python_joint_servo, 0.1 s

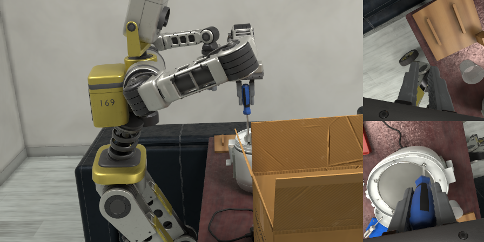R joints 114 28 -92 111 -69 91 7, 359 -63 321, 3 -1 -100, -97 24 -3, 24. L joints 96 96 -87 127 96 -99 74, 290 390 243, -1 0 -100, 69 -73 0, 15. Torso joints 395. Base. Camera 128 -1618 817, 1 94 -33, 100 -4 -7
right.servo_j([1.981, 0.490, -1.607, 1.940, -1.205, 1.594, 0.121])
right.gripper.move(0.024)
left.servo_j([1.682, 1.680, -1.512, 2.214, 1.668, -1.719, 1.300])
left.gripper.move(0.015)
torso.move(0.395)
base.move(0.000, 0.000, 0.000)

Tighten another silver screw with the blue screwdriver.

right.servo_j([2.013, 0.477, -1.659, 1.932, -1.179, 1.560, 0.595])
right.gripper.move(0.000)
left.servo_j([1.683, 1.678, -1.511, 2.213, 1.669, -1.721, 1.300])
